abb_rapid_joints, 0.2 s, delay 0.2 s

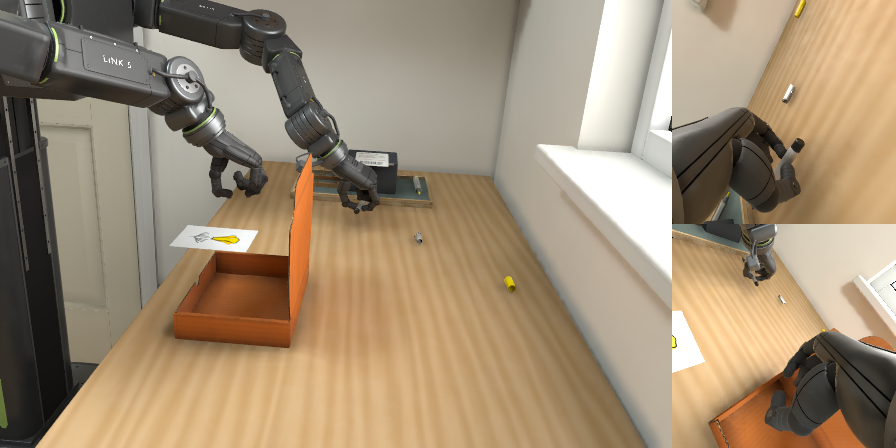R joints 95 78 -115 132 50 -45 45, 425 -239 131, -1 0 -100, 91 42 -1, 9, tips 14 24 90, 15 55 92, 5 36 62, -8 34 55, -18 33 50. L joints 81 9 -116 73 41 -61 76, 612 30 34, 9 28 -96, -98 17 -4, 1, tips 14 -28 90, 15 -48 92, 5 -36 57, -8 -35 51, -18 -34 46. Torso joints 701. Base. Camera 628 -1153 443, -5 94 -35, 100 7 5
T_ROB_R: MoveAbsJ [94.7,77.8,-115.4,132.1,50.2,-44.6,45.1], vmax, fine, tool0;
T_ROB_R: g_MoveTo 9.1;
T_ROB_R: Set_thumb [14.3,24.2,90.4];
T_ROB_R: Set_index [14.6,55.4,91.8];
T_ROB_R: Set_middle [5.0,36.3,61.9];
T_ROB_R: Set_ring [-8.0,34.0,55.3];
T_ROB_R: Set_little [-17.7,32.7,50.1];
T_ROB_L: MoveAbsJ [81.5,9.1,-115.8,73.3,40.6,-60.7,75.7], vmax, fine, tool0;
T_ROB_L: g_MoveTo 1.3;
T_ROB_L: Set_thumb [14.3,-28.2,90.2];
T_ROB_L: Set_index [15.3,-47.7,92.1];
T_ROB_L: Set_middle [5.2,-36.4,57.2];
T_ROB_L: Set_ring [-8.0,-35.0,50.9];
T_ROB_L: Set_little [-18.1,-34.1,46.0];
Set_torso [701.1];
Set_base [0.0,0.0,0.0];

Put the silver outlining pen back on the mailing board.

T_ROB_R: MoveAbsJ [94.8,77.8,-115.4,132.2,50.2,-44.6,45.2], vmax, fine, tool0;
T_ROB_R: g_MoveTo 9.0;
T_ROB_R: Set_thumb [13.8,23.6,90.9];
T_ROB_R: Set_index [15.2,56.0,91.5];
T_ROB_R: Set_middle [5.0,36.7,62.0];
T_ROB_R: Set_ring [-8.0,34.0,55.2];
T_ROB_R: Set_little [-17.9,33.0,49.6];
T_ROB_L: MoveAbsJ [79.3,4.8,-111.4,47.4,50.3,-55.6,60.0], vmax, fine, tool0;
T_ROB_L: g_MoveTo 0.0;
T_ROB_L: Set_thumb [15.3,-31.2,89.2];
T_ROB_L: Set_index [15.7,-45.0,90.5];
T_ROB_L: Set_middle [5.1,-36.5,56.7];
T_ROB_L: Set_ring [-8.0,-34.9,49.9];
T_ROB_L: Set_little [-18.1,-34.1,45.0];
Set_base [0.0,0.2,0.0];
